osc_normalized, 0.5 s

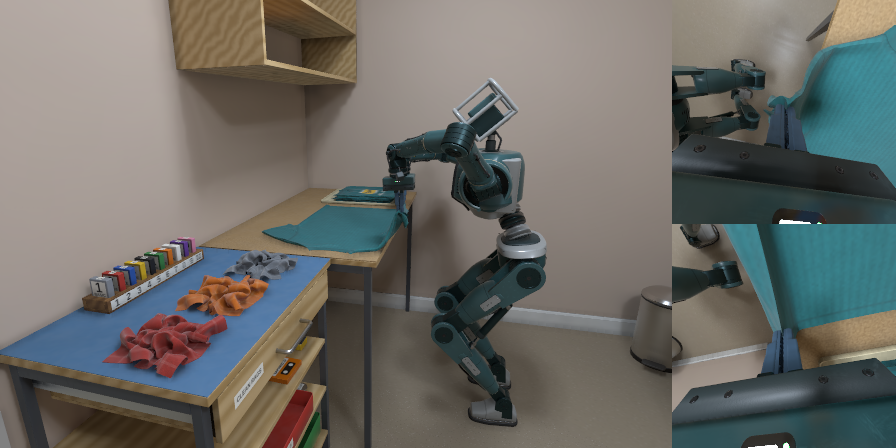R 399 -259 868, -2 -1 -100, 100 -1 -2, 2. L 340 258 940, -7 1 -100, 100 -1 -7, 2. Base. Camera 134 1737 1303, 28 -92 -27, -96 -29 -2

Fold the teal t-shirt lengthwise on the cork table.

[0.188, -0.005, 0.066, 0.000, 0.000, 0.000, 0.98, 0.416, -0.007, 0.183, -0.001, -0.068, -0.001, 1.00, 0.000, 0.000, 0.000]
